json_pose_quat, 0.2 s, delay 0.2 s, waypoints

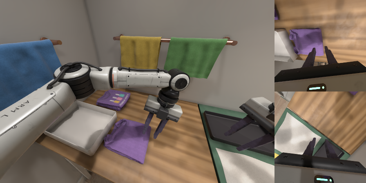R 397 -314 911, 11 8 -99, 93 34 13, 41. L 395 0 871, -18 24 -95, -11 -97 -23, 40. Base. Head 10 35. Camera 157 15 1258, 81 14 -57, 18 -98 0
{"right": {"position": [0.397, -0.314, 0.911], "rotation": [0.022, 0.569, 0.820, 0.063], "gripper": 0.041}, "left": {"position": [0.395, 0.000, 0.871], "rotation": [0.118, -0.987, 0.042, 0.096], "gripper": 0.040}, "base": [0.000, 0.000, 0.000], "head": [0.177, 0.611]}

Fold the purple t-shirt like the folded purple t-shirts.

{"right": {"position": [0.397, -0.292, 0.910], "rotation": [0.021, 0.573, 0.817, 0.064], "gripper": 0.045}, "left": {"position": [0.396, 0.011, 0.871], "rotation": [0.105, -0.990, -0.003, 0.093], "gripper": 0.045}, "base": [0.000, 0.000, -0.001], "head": [0.179, 0.610]}
